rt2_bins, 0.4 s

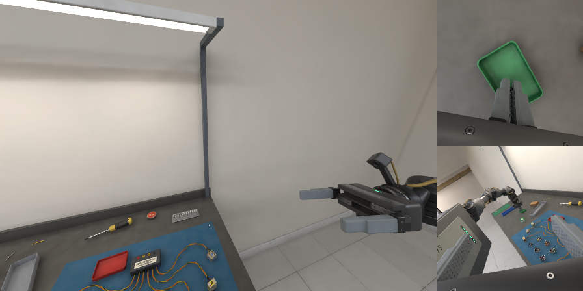R 397 -174 461, -11 99 -7, 96 9 -28, 110. L 232 895 33, 5 20 -98, 97 -23 0, 4. Base. Camera 143 10 669, 94 9 -32, 10 -99 0

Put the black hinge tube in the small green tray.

0 128 128 128 128 128 128 0 128 128 128 128 128 128 214 128 128 128
